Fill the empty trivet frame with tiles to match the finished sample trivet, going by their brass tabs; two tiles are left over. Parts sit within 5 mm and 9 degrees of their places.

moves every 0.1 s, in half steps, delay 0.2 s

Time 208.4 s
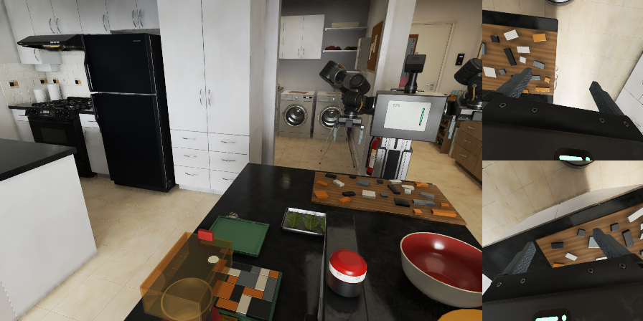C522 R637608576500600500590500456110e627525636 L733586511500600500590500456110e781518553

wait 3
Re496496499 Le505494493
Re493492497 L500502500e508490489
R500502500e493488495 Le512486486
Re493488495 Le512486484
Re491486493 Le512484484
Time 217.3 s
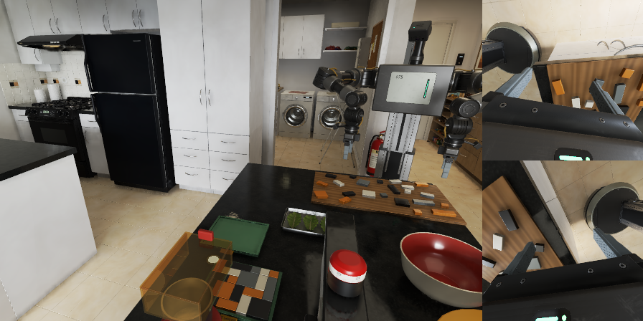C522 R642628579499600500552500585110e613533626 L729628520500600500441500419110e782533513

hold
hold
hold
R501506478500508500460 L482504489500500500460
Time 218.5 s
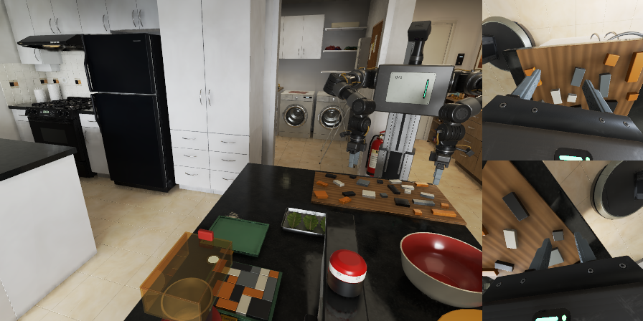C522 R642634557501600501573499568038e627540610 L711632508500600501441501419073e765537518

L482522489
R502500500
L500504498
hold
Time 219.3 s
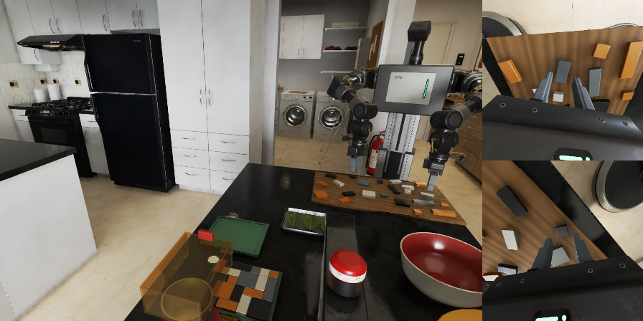C522 R642638554500600500578500563038e630543607 L703637503500600500442500419038e755542523

R498542500 L500544500500498500500
R498548500500500502500 L500548500
R498536498 L498536498
R502524500 L498524500
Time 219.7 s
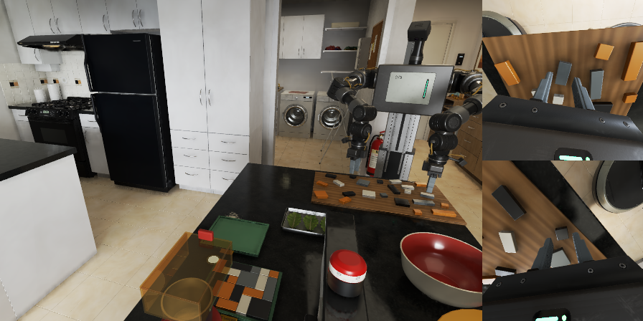C522 R642643554500600500578500563038e631547607 L703643503500600500442500418038e754547524

R502514502 L500516502
R502508502 L500508502
R500504500 L500504500
hold
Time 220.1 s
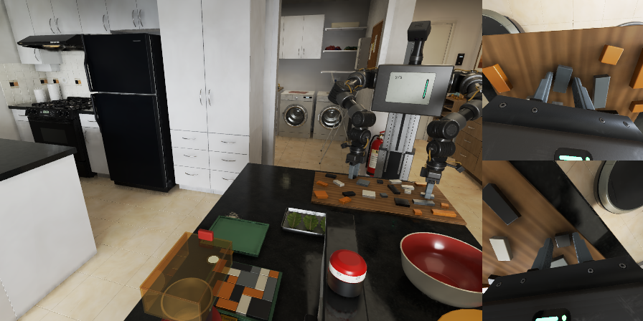C522 R642648554500600500578500563038e632550606 L703648503500600500443500418038e753550525

hold
R500500500500500500483 L500500500500500500483
hold
hold
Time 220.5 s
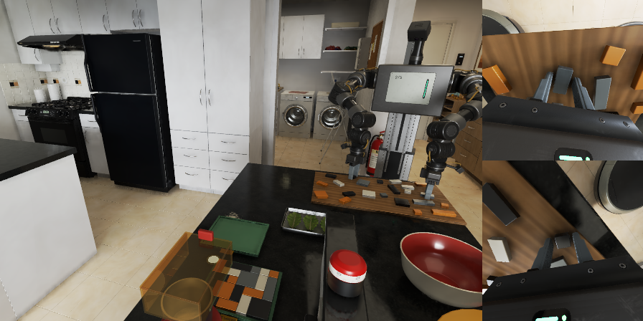C522 R642648553500600500578500563038e632550606 L703648503500600500443500418038e753550525

hold
hold
L500498500500500500496
R500496500 L500494500
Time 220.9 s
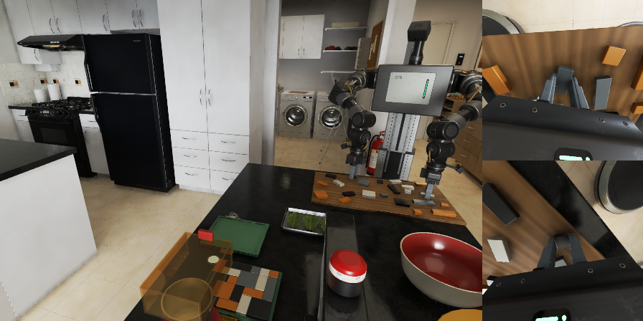C522 R642648553500600500578500563025e632550606 L703648503500600500443500418025e753550525

R500478502 L502474500
R499454504e485462506 L505448503e516458487
R499430516e472446517 L521422515e536432474
R499418535e460440531 L541412528e561430466
R497426561 L567426542
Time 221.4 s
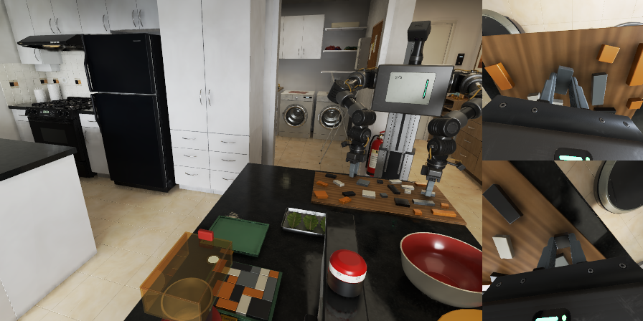C522 R641644554499600500578500563025e631547607 L703643503500600500442500418025e754546524

R496446578 L583454554
R495472582 L586478555
R493488572e457480551 L572492547e570488481
R495498557e471478537 L556500536
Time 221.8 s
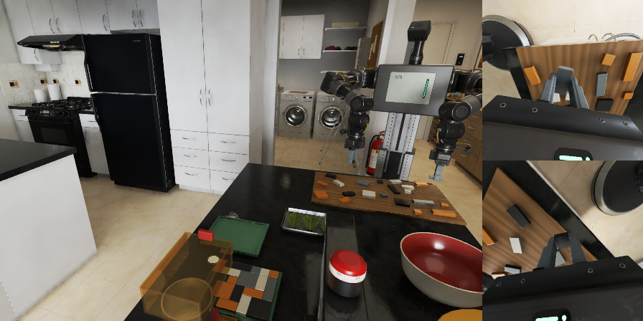C522 R641629566499600499578501563025e618536619 L717629512500600499442499418025e774534515

R496500539e483478523 L538502524
R499500520 L521502515
hold
R500500500
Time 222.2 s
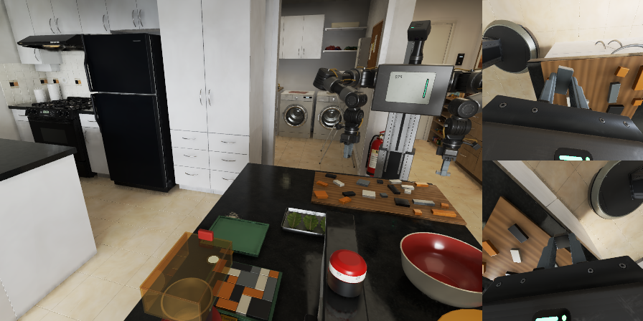C522 R640628576499600500578500563025e614533624 L726628518500600500442500418025e781533513

hold
hold
B496500495
B486500483
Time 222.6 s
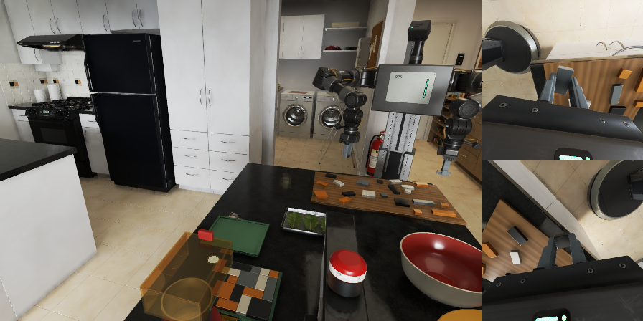C522 R640628577500600500578500563025e614532625 L727628519500600500443500418025e782533513

B471501467
R500496512 L500494510 B458502454
B449502445
R504494515498502500500 L504492514 B445502440
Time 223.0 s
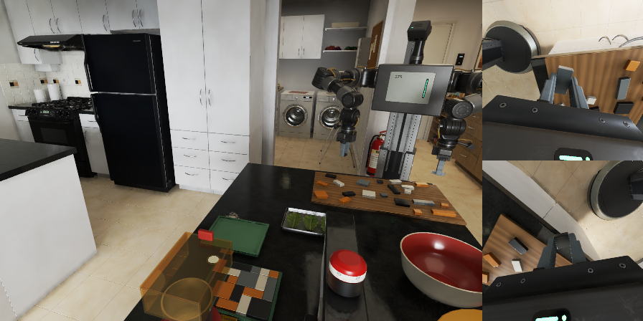C522 R638629587500600501582499558025e616532638 L722629524500600501438501422025e777533517

L507494507 B449502442
R503498495 B456502448
B468501463
B484500482
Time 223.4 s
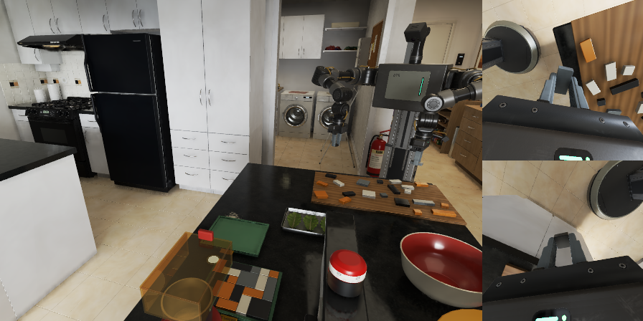C522 R643628628500600500591500542025e628533680 L714628551500600499425500434025e766533532

R496504490 L496506490 B498500493
R498502490 L501504492 B508500492
B514499482
B520499473
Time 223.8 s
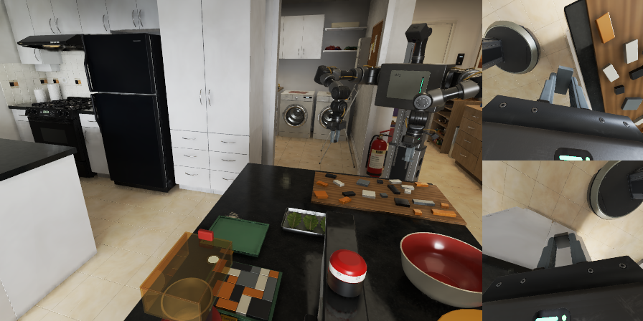C522 R646628641500600500593500536025e634532694 L712628560500600500421500439025e762533538

R497502507 L493498505 B526499467
B532498461
R496502501 B537498454
B543497451
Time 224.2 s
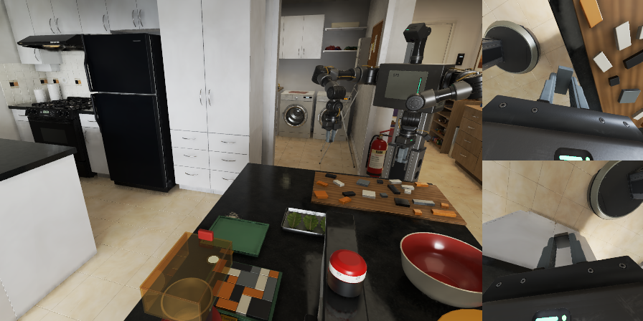C522 R636628645500600500596500529025e628533701 L696628560500600500417500445025e741533534

B548497447
R498500502 B553497441
B557496437
L497500505 B561496432
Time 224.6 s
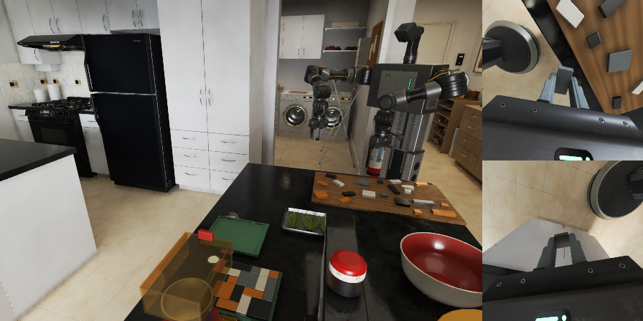C522 R617628657500600500599500514025e616533713 L663628563500600500409500458025e702533531

B564495429
B567495426
B570495423
B572495422
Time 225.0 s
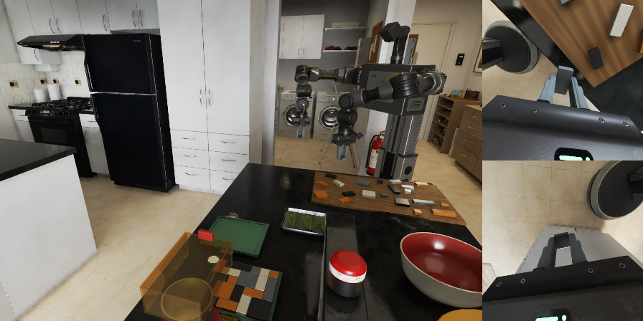C522 R596628674500600500600500497025e607532727 L625629573500600500403500474025e663534534

B572494420
B574494417
B574494419
B572494421
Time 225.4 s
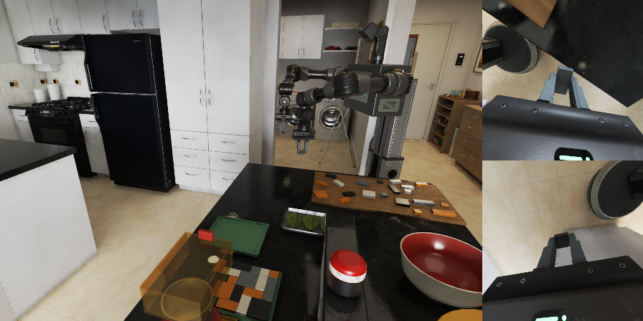C522 R571628705500600501596500470025e595532757 L572629600500600500400500501025e591534556

R502500502 B571494421
B571494422
B569495425
B565495428
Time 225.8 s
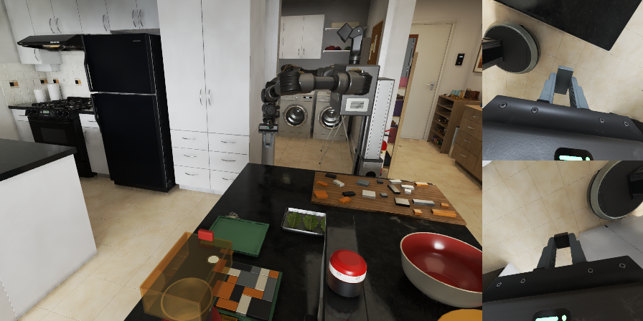C522 R557628734500600500587500451025e592532776 L537629631500600500402500522025e553534579

B562495431
B558495435
B555496441
B550497446
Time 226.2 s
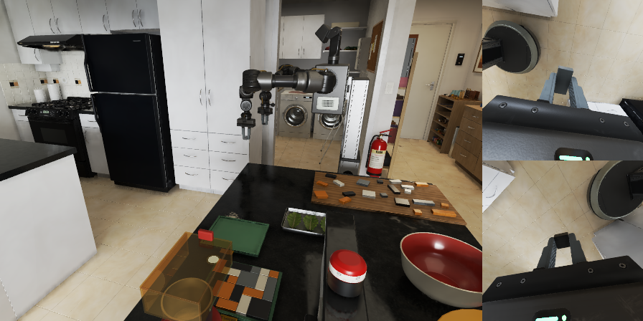C522 R550629770501600500573500432025e594533805 L505629675500600500411500545025e504534625

L502498498 B545497452
R500498498 B540497457
B534498465
B528498473
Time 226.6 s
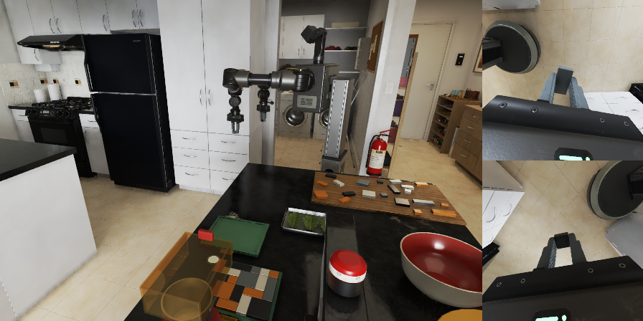C522 R550629795501600500561500420025e599533821 L490629709500600500419500559025e482533657

B522499479
L501498494 B516499486
R499498494 B510499492
hold
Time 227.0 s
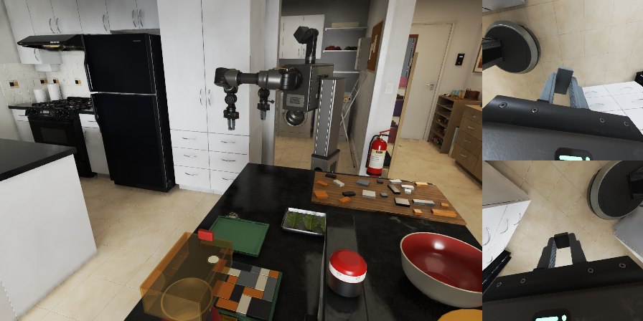C522 R551629808500600500554500416025e602533829 L485629727500600500424500566025e473533674

B502499501
B505499504
B509499507
B512499513
